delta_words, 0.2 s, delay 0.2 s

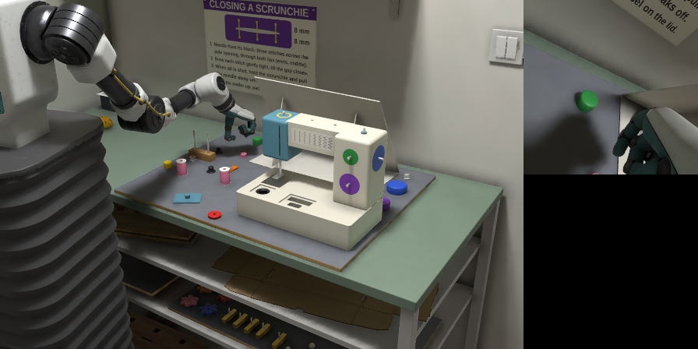R -85 702 1768, -1 100 0, 82 1 57, 19, tips 17 23 106, 17 71 107, 6 44 74, -10 40 66, -21 39 59. Base. Camera 1570, -1 42 91, 100 2 0

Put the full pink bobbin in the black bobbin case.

R right 5 away 4 ccw 1 tipright 1 open 1t500500500i500500500m501500500r499500500l500500500 B500500500
